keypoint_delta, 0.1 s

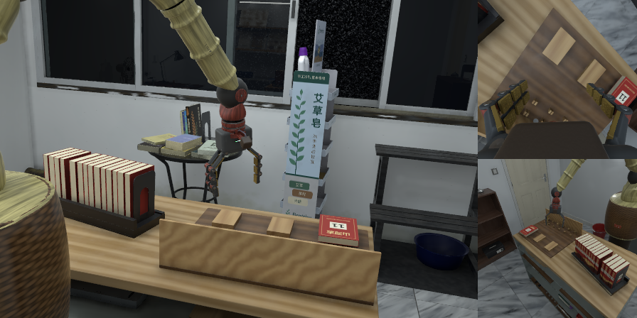R 12 421 1191, 8 99 15, 89 -14 44, 124. Base. Camera 588, 1 27 96, 100 -5 0

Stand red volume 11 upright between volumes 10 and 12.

R555519473489497547502493514 B500500500
